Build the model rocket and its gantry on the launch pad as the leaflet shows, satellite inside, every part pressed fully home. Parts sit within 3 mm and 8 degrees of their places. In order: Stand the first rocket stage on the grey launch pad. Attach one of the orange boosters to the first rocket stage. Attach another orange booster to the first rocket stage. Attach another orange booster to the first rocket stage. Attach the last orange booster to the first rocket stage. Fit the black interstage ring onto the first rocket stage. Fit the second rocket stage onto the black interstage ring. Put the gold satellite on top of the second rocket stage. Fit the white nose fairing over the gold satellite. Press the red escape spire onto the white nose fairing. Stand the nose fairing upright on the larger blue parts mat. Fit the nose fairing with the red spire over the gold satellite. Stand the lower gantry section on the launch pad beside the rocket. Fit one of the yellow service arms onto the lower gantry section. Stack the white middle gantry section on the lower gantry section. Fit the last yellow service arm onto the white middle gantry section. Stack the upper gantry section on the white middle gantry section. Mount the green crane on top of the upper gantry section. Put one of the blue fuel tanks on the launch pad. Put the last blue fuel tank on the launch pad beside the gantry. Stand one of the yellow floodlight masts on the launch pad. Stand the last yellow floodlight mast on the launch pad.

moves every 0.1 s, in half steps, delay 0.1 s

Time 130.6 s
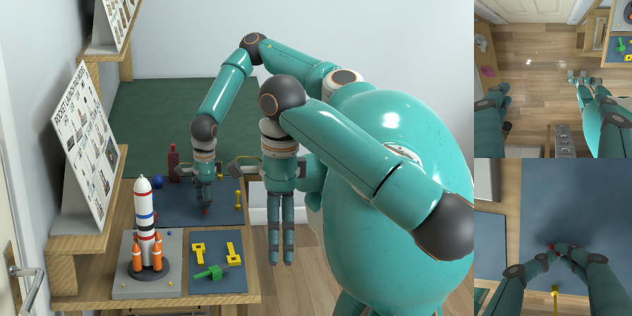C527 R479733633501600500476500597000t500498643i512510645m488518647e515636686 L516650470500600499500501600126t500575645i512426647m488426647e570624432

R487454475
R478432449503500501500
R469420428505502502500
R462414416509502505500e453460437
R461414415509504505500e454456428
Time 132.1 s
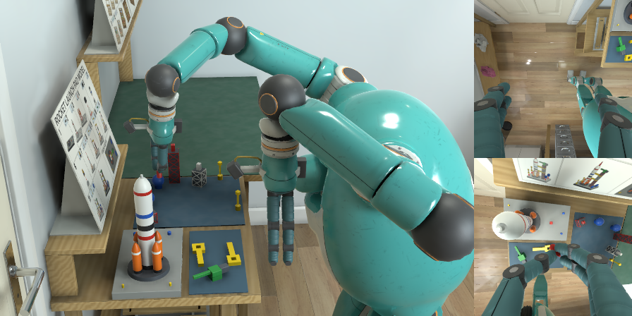C527 R454674578491598519483480597000t500498643i512511645m488518647e496612632 L516650470500600499500501600126t500575645i512426647m488426647e570624432

R471450434e511492404
R478476455
R487492480501502502500
R495498493
hold
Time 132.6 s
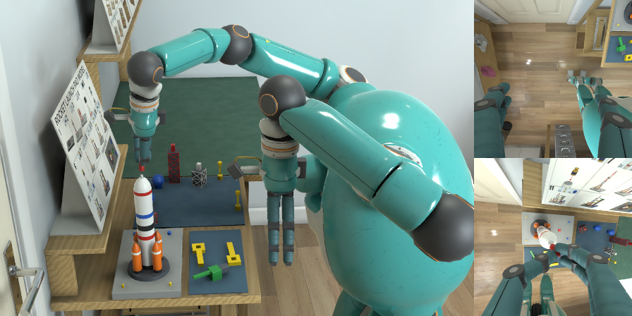C527 R448663562490597522485476596000t500498643i512511645m488518647e498611610 L516650470500600499500501600126t500575645i512426647m488426647e570624432

hold
R501506502497500503500
R501512502494500507500
R501512502
R500512500
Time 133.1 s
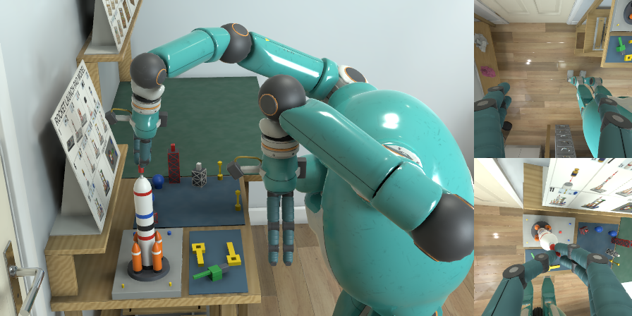C527 R448664562487597520486478597000t500498643i512511645m488518647e497610612 L516650470500600499500501600126t500575645i512426647m488426647e570624432

R499514498
R500514500
R500508500
hold
hold
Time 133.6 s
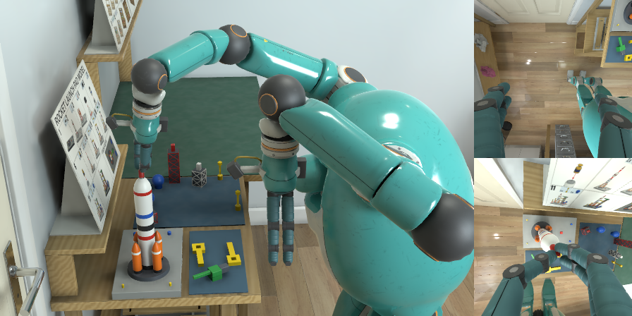C527 R448667562487597520486478597000t500498643i512511645m488518647e497611613 L515650470500600499500501600126t500575645i512426647m488426647e570624432

R500508500
R500516500
R500520500
R500526500
Rt500505498i500485494
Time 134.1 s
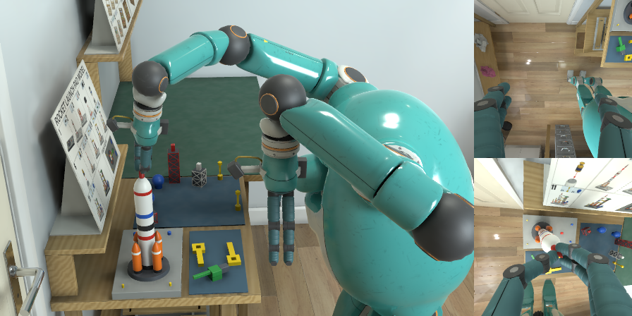C527 R448668562486597520486478597000t500500641i512512646m488518647e497612613 L516650470500600499500501600126t500575645i512426647m488426647e570624432

R499516503t500505498i500486494
R500500504t500504498
R499486503
R499484503
R501486502
